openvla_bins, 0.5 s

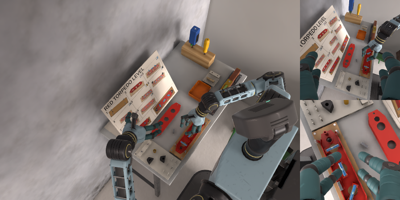R 188 143 1433, -38 62 69, -46 -77 44, 29, tips 19 -23 131, 19 23 131, -19 23 131, -19 -23 131. L -25 91 1118, 34 -32 88, 93 25 -27, 112, tips 19 66 131, 19 -66 131, -19 -66 131, -19 66 131. Base. Camera 2204, -3 -48 -88

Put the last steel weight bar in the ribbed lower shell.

88 124 136 129 157 193 68 128 128 128 128 128 128 128 128 128 128 128 128 128 128 128 128 128 128 255 128 128 128 128 128 128 128 128 128 128 128 128 128 128 128
